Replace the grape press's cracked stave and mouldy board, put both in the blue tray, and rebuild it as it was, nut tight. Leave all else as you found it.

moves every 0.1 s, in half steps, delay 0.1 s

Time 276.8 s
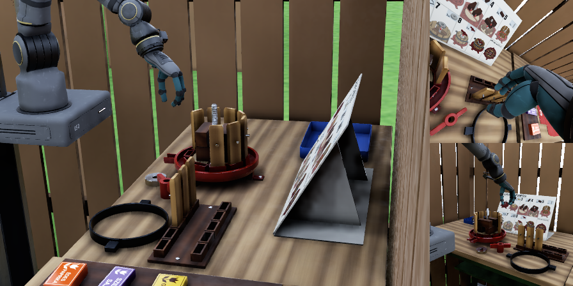C521 R469608598495600502573505432028t513519605i520560605m506560606e391525647

R506562385498468498500
R512568389498466496500
R514572393498464496500
R517574401500462494500
R516570409500460494500
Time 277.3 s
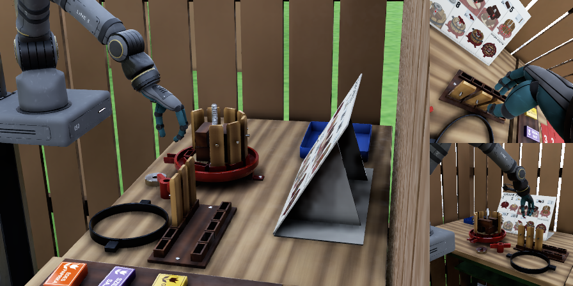C521 R471621573495600501588505452028t513519605i520560605m506560606e392541621

R509556427499464492500
R504538448499472492500
R500522470498482494500
hold
hold
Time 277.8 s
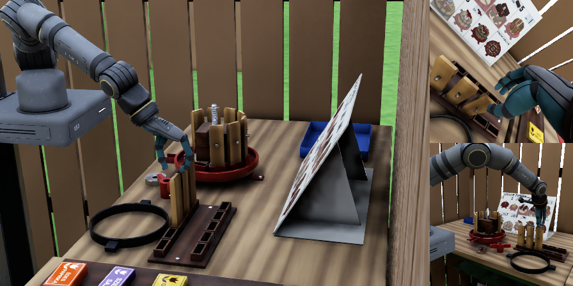C521 R472631560500600500596500472028t513519605i520560605m506560606e389556609

R500502502500500500500
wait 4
R502502502
hold
hold
hold
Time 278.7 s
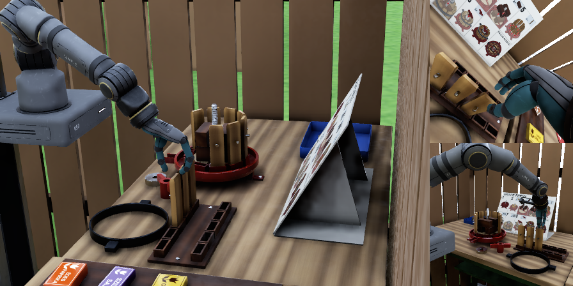C521 R473631560500600500596500473028t513519605i520560605m506560606e389556609

R500520502500504500500
R500538502500508500500
R500552502
R500552500
R500538500
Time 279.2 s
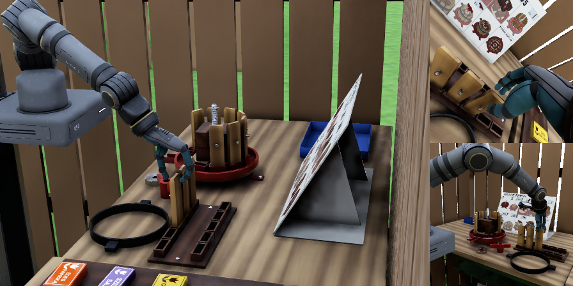C521 R472638560500600500595500469028t513519605i520560605m506560606e390558608

hold
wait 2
Rt500503500i500497500m500497500
Rt500506500i500495500m500494500
Ri500495500
Rt500505500i500494500m500494500
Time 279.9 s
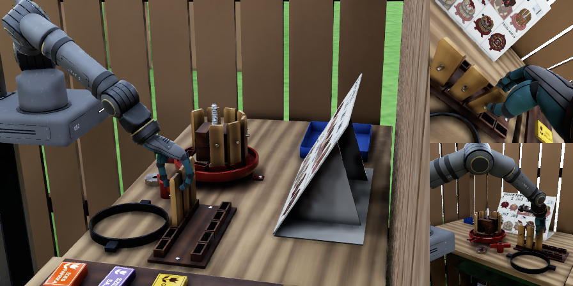C521 R472640560500600500595500469021t513523605i520556605m506556606e391559608

Rt500505500i500494500m500494500
Rt500504500i500494500m500494500
Rt500505500i500494500m500494500
Rt500500499i500494500m500498500
Rt500504499i499498499m499498499
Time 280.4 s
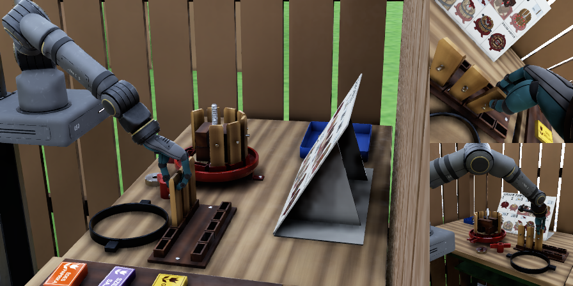C521 R472640560500600500595500469009t513527605i521549606m506549606e390559608

Rt501509497i499498498m499497498
Rt501511497
Ri499497499m500496498
Ri499495499
Rt501508498
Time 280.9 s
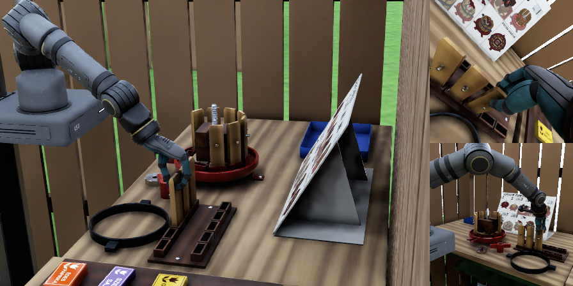C521 R472640560500600500595500469008t513528604i520549606m505549606e390559608

hold
hold
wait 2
R500498500
R500478500
R500452500
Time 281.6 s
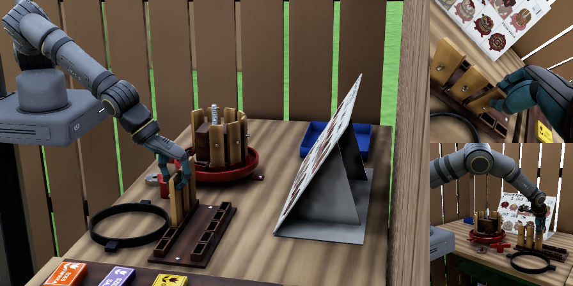C521 R472640560500600500595500469008t513528605i520549606m506549606e390559608

R498418496
R491394491
R479378483
R465376480e465460521
R451390489500500498500
